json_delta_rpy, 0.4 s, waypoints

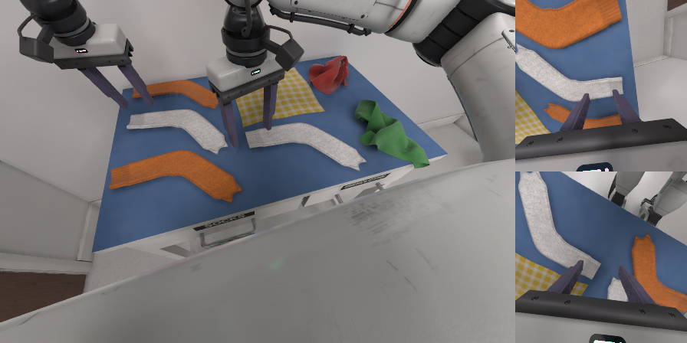R 425 -104 834, -1 0 -100, -28 96 0, 85. L 616 151 845, 20 -4 -98, 18 98 0, 56. Base. Head -19 58. Camera 135 -22 1138, 50 -17 -85, -32 -95 0

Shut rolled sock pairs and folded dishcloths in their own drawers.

{"right": {"position": {"x": 43.4, "y": 69.0, "z": -7.4}, "rotation": {"roll": 0.2, "pitch": -0.4, "yaw": 6.2}, "grip": 0.63}, "left": {"position": {"x": 21.6, "y": 31.9, "z": -15.1}, "rotation": {"roll": -0.2, "pitch": -2.5, "yaw": -2.2}, "grip": 0.34}, "base": {"forward": -0.1, "left": 0.0, "turn_left": 0.0}}
